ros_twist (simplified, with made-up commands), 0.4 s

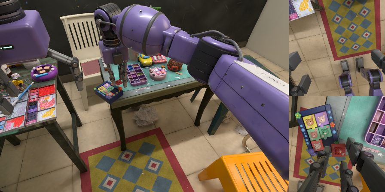R 808 -93 87, 0 0 -100, 6 -100 0, 26. L 598 94 251, 0 0 -100, 0 -100 0, 128. Camera 289 -27 494, 67 -24 -70, -33 -94 0

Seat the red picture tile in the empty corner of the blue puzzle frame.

right_twist: {linear: {x: -0.006, y: 0.044, z: -0.011}, angular: {x: 0.00, y: 0.00, z: 0.41}}
right_gripper: {position: 0.023}
left_twist: {linear: {x: 0.000, y: 0.000, z: 0.000}, angular: {x: 0.00, y: 0.00, z: 0.00}}
left_gripper: {position: 0.128}
